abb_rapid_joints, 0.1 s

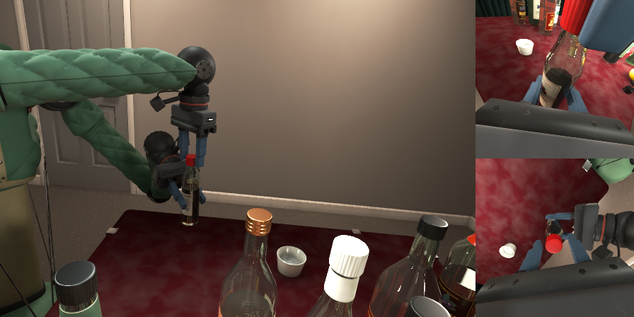R joints 100 -10 -86 71 -82 96 168, 714 375 221, 0 0 -100, -100 -6 0, 50. L joints 12 37 1 133 -154 73 22, 724 375 110, 91 -7 -41, -8 -100 0, 43. Torso joints 634. Camera 1262 -16 476, -66 66 -35, 68 73 9
T_ROB_R: MoveAbsJ [100.3,-9.6,-85.6,70.6,-81.8,95.6,167.5], vmax, fine, tool0;
T_ROB_R: g_MoveTo 50.0;
T_ROB_L: MoveAbsJ [12.5,37.2,0.8,133.1,-153.7,73.1,21.5], vmax, fine, tool0;
T_ROB_L: g_MoveTo 43.3;
Set_torso [634.1];

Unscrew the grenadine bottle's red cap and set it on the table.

T_ROB_L: g_MoveTo 33.1;
